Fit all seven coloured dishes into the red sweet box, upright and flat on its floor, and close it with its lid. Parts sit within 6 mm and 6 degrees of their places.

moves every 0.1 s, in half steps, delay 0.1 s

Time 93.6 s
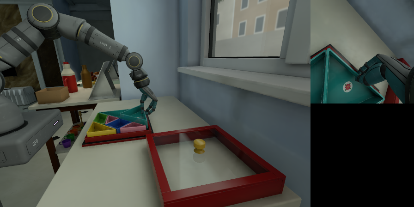C517 R485559408462592495591539512001t512531604i517544606m503545605e411470394

R502524499
R503518497
R503510497
R503504497
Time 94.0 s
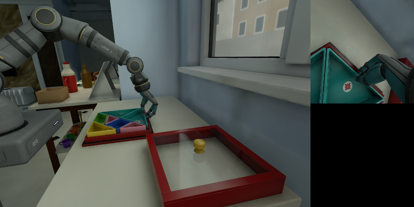C517 R486563408461592495591539512001t512531604i517544606m503545605e412471395

hold
hold
R501502497t501509497i500495498m500498499
Rt500503499i500498499m500499499
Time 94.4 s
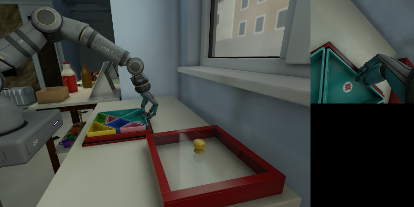C517 R486563408461592495591539512001t512530605i517543606m503545605e413472395

Rt500499500i500501500m500501500
R499500498i500502500m500502500
R499498498t500499500i500503501m500503501
R499496498t500499500i500504501m500504501
R499488498t500496499i500509500m500506500
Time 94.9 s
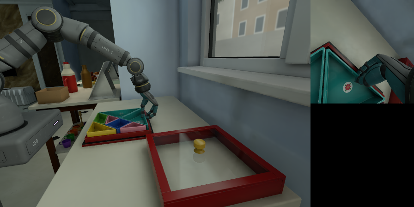C517 R486563408461592495591539512004t512528605i517544605m503546604e413472395

R501476497t501499500m500504501
R504450494499500498500t501494500i500512500m500507501
R509426484499502496500t501490500i500512500m500511500
R522412460497506492500t500487500i500513500m500514500
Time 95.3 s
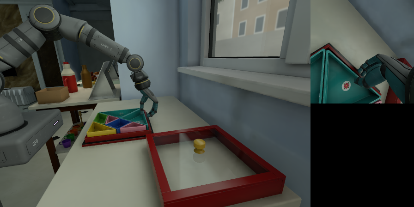C517 R486559408462592494591539512018t512523605i517555605m503554605e412471394

R535414434498512488500t500491500
R552434404496518484500
R564456385496522482500
R569478375497524480500
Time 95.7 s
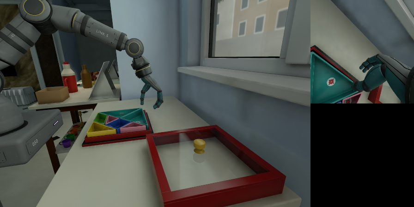C517 R492546397468595495594533505040t512513605i517566605m503566605e410466390

R571490369496524478500
R571496369498524477500
R573498369496524478500
R573500367498526477500
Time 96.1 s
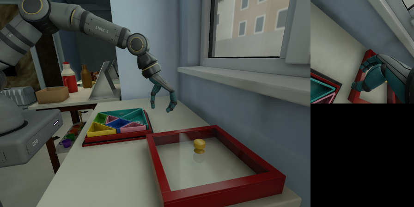C517 R504545377478598498597522492040t512513605i517566605m503566605e414467385

R573500369498526477500e544532463
R571502368500526477500e544536458
R570504370500524477500
R565514380501522478500
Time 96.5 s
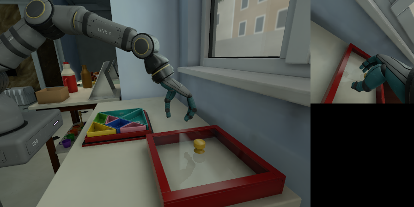C517 R516545357490599499597510478040t512513605i517566605m503566605e421471378

R556524396502520482500
R540528428502514487500
R524526455501510491500
R511516479
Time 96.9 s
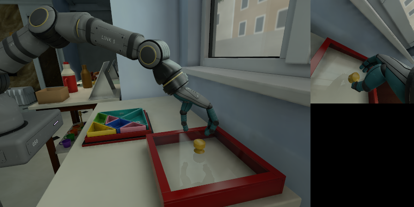C517 R525548341499600501595502468040t512513605i517566605m503566605e428479371

hold
hold
hold
R500500500
hold
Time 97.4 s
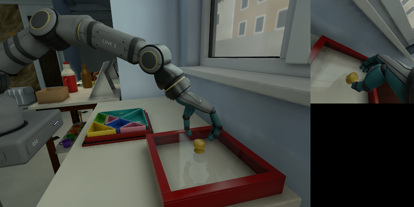C517 R526550339500600501594500467040t512513605i517566605m503566605e429481369

R502504499
R502510499
R502520499498500501500
R500532500
R500536500t500507500i500495500m500495500
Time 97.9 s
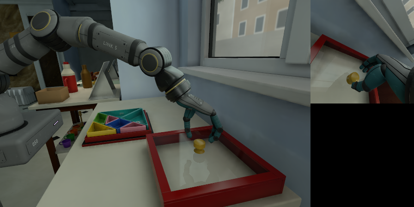C517 R526552339500600500594500467040t512513605i517566605m503566605e430481369

R500534500
R499524498t500506500i500495500m500495500
Rt500505500i500495500m500495500
R499506498t501500500i500496500m500495500
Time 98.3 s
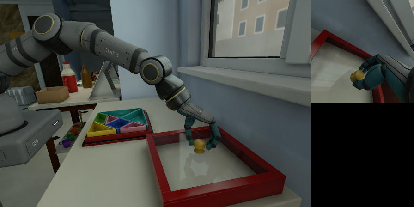C517 R526557339500600500594500467029t512518605i517560605m503560605e431483369

Rt500499500i500495500m500495500
Ri501500500m500495500
Ri500501500m500495500
Rt500505499i500497499m500499499
Rt501512498i500493499m500498499
Rt501514497i500492498m501497498
Rt501515496i499491498m501495498
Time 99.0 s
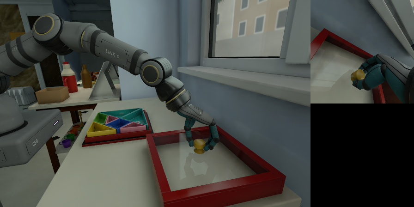C517 R526557339500600500594500467024t513519605i518557605m503555605e431484369

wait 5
R500496500
R497488503
R491474512
R475448530498500501500t502515496i500490497m500495498
R455420553496500501500t502517496i500488497m500494498
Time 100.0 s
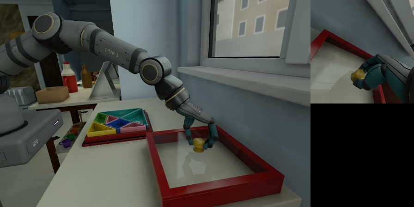C517 R526556340500600500594500467023t512520604i517557605m504555605e430483370

R430400577495500504500t502519495i500487496
R414394596495500504500t502520494i499487496m500493497
R404406605496500506500
R400428611494500507500e397438578
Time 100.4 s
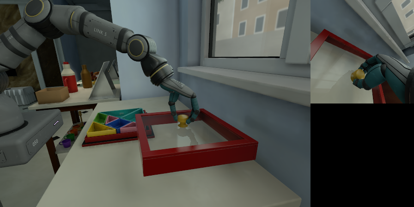C517 R515541352499600497594500467022t513521604i518557605m503555605e421471379

R400456611494502507500
R401476613494502507500
R400490611494502507500
R400494611494502507500
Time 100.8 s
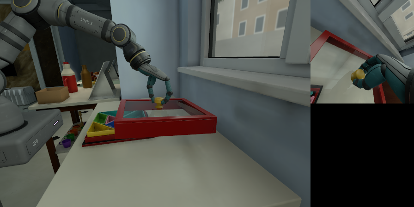C517 R499534370496600494594501466022t513521604i518557605m503554605e404462390

R400496611493502505500
R400498611493502505500
R400498611491500505500
R402500610492500507500e408516546
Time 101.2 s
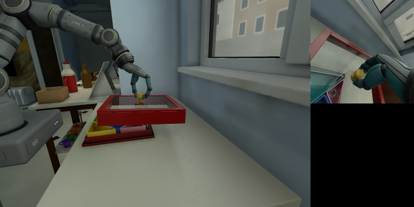C517 R483534387494599491594502465022t513521604i518557605m503554605e389460399

R405504607
R413508600493502505500
R429512579495502504500
R449512557
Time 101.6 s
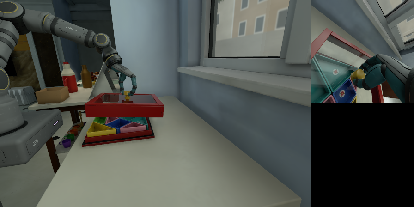C517 R468535404491599487594504465022t513521604i518557605m503554605e375462406

R471508532t500519494i499486495m501494498
hold
R497500503
hold
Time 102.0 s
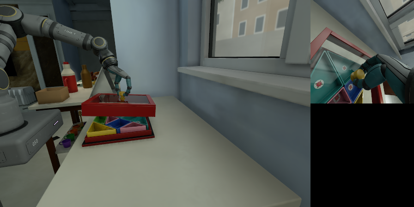C517 R463537410490599486593504464022t513521604i517556605m503554605e369465408

hold
hold
hold
hold
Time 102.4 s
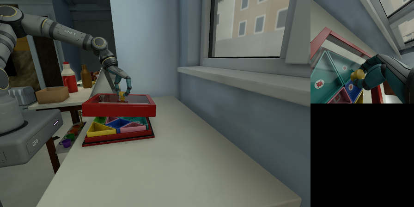C517 R463537410490599486593504464022t513521604i517556605m503554605e369465408

hold
R503496497
hold
hold
